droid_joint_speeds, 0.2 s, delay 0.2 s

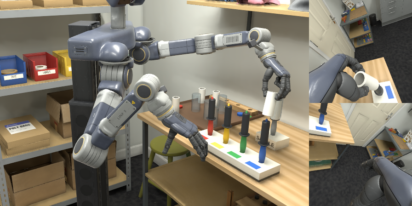R joints 92 53 -46 114 65 -102 -6, 363 -436 216, 0 0 -100, 100 0 0, 96, tips 15 -12 123, 21 106 124, 4 106 125, -13 107 122, -28 104 102. L joints -3 101 -80 35 97 -66 11, 652 -105 314, -15 -23 -96, -85 53 0, 32, tips 15 -21 124, 24 -68 126, 7 -69 125, -10 -42 56, -22 -42 51. Torso joints 586. Base. Camera 454 -1413 731, -18 92 -34, 98 19 1

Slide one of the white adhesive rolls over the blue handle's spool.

[0.00, 0.00, 0.00, 0.00, 0.00, 0.00, 0.00, 0.00, 0.000, 0.000, 0.000, 0.000, 0.000, 0.000, 0.000, 0.000, 0.000, 0.000, 0.000, 0.000, 0.000, 0.000, 0.000, 0.06, -0.18, 0.05, 0.07, -0.01, 0.11, -0.01, 0.82, 0.000, 0.000, 0.000, 0.000, 0.000, 0.000, 0.000, 0.000, 0.000, 0.000, 0.000, 0.000, 0.000, 0.000, 0.000, 0.000, 0.000, 0.000, 0.00]
